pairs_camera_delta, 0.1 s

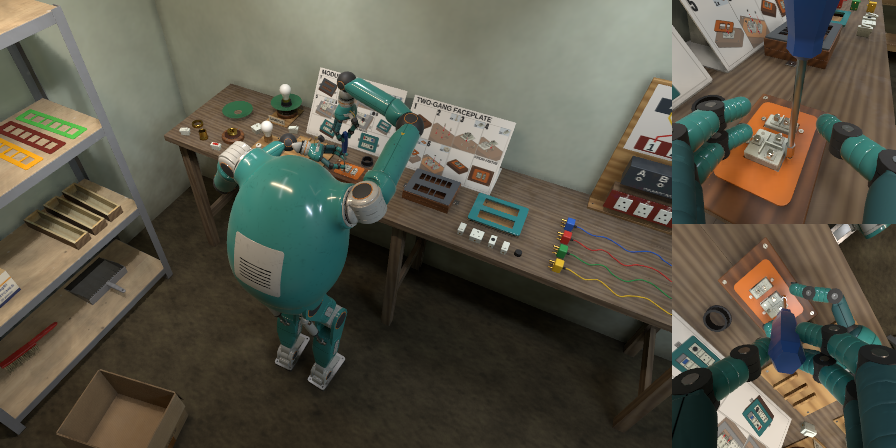R 36 -343 1856, -1 68 73, -88 33 -33, 12, tips 0 -15 145, 12 17 146, -12 12 146. L 27 -259 1956, 94 30 16, -12 73 -67, 50, tips 0 34 145, 12 -33 147, -12 -33 147. Base. Camera 2171, 0 -68 -73

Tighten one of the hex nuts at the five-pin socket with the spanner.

R: position x=-2 y=+0 z=-1 rotation rx=+0.6 ry=-18.7 rz=-20.2 grip=-12 thumb thumb_x=+0 thumb_y=+17 thumb_z=-8 index index_x=+0 index_y=-17 index_z=-7 middle middle_x=+0 middle_y=-11 middle_z=-5 | L: position x=+0 y=+0 z=+0 rotation rx=+0.1 ry=+0.0 rz=+0.0 grip=+1 thumb thumb_x=+0 thumb_y=+1 thumb_z=+0 index index_x=+0 index_y=+0 index_z=+0 middle middle_x=+0 middle_y=+0 middle_z=+0 | base forward=+0 left=+0 turn_left=+0.0
